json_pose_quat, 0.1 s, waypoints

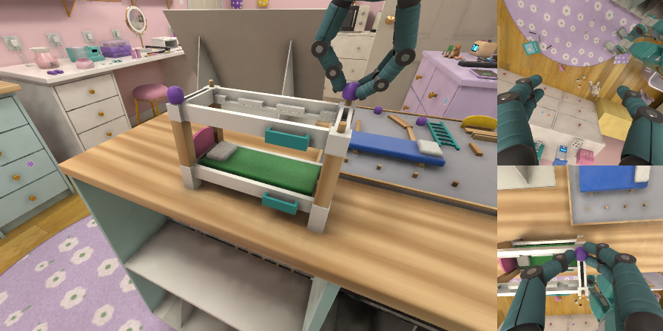R 278 -366 985, 6 -17 -98, -94 -33 0, 12, tips 0 -15 145, 12 13 147, -12 14 146. L 300 389 1097, 0 0 -100, -76 -65 0, 112, tips 0 66 145, 12 -64 147, -12 -64 147. Base. Head -46 35. Camera 170 -63 1058, 57 -59 -57, -72 -70 0
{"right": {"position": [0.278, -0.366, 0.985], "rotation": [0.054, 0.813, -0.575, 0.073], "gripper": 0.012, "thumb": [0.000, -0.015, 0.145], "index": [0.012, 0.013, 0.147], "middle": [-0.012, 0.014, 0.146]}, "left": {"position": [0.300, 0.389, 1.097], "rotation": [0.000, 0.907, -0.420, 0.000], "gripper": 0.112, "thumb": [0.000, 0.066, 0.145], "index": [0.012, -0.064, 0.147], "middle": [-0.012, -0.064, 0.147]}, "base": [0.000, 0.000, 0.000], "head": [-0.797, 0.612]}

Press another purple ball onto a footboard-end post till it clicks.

{"right": {"position": [0.278, -0.366, 0.982], "rotation": [0.051, 0.813, -0.575, 0.074], "gripper": 0.001, "thumb": [0.000, -0.004, 0.139], "index": [0.012, 0.005, 0.144], "middle": [-0.012, 0.004, 0.142]}, "left": {"position": [0.300, 0.389, 1.098], "gripper": 0.113, "index": [0.012, -0.065, 0.147], "middle": [-0.012, -0.065, 0.147]}}
